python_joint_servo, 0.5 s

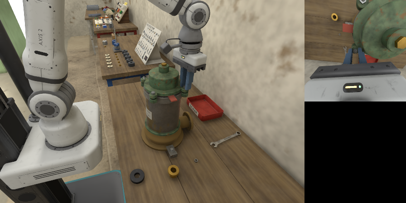R joints 7 11 110 0 59 158, 506 -52 292, 0 1 -100, -26 97 0, 17. Torso joints 434. Base. Camera 260 -515 582, 21 79 -58, 96 -26 -2
arm.servo_j([0.120, 0.184, 1.919, 0.006, 1.036, 2.760])
arm.gripper.move(0.017)
torso.move(0.434)
base.move(0.000, 0.000, 0.000)

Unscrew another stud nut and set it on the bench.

arm.servo_j([0.122, 0.181, 1.920, 0.008, 1.039, 2.479])
arm.gripper.move(0.000)
